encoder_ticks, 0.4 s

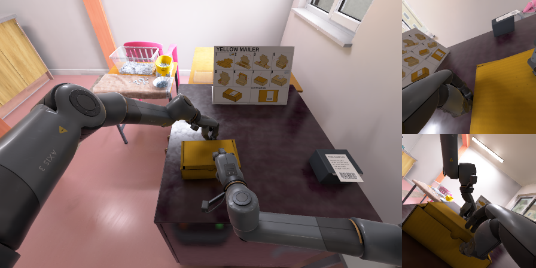R joints 27 53 -77 123 -37 -69 98, 490 -61 944, 55 6 -84, 83 9 55, 33, tips 17 23 124, 26 72 125, 6 73 125, -13 40 67. L joints 90 25 -129 55 7 30 111, 646 -41 905, -15 -8 -99, -52 85 0, 0, tips 17 -42 123, 24 -53 125, 6 -50 124, -13 -41 61. Torso joints 720. Base. Head 0 46. Camera 131 0 1477, 70 0 -72, 0 -100 0
2361,2650,1167,3442,1632,1260,3169,33,17,23,124,26,72,125,6,73,125,-13,40,67,3068,2327,578,2674,2126,2384,3307,0,17,-42,123,24,-53,125,6,-50,124,-13,-41,61,720,0,0,2048,2048,2570

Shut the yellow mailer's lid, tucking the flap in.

2348,2644,1162,3429,1634,1269,3175,30,17,22,124,26,70,125,6,70,124,-13,40,66,3068,2327,577,2672,2127,2385,3307,0,17,-45,122,24,-51,124,6,-50,124,-13,-42,61,720,0,0,2048,2048,2570
